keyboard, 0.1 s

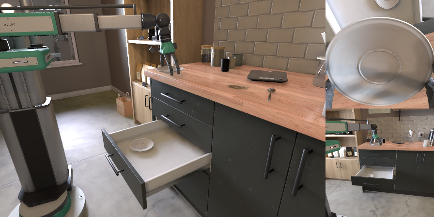R 34 200 1070, 13 99 4, -27 -1 96, 126, tips 18 -80 143, 18 80 142, -18 78 144, -18 -80 143. Camera 1149, -1 36 93, 100 3 0

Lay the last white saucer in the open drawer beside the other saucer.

> a8 s23 e3
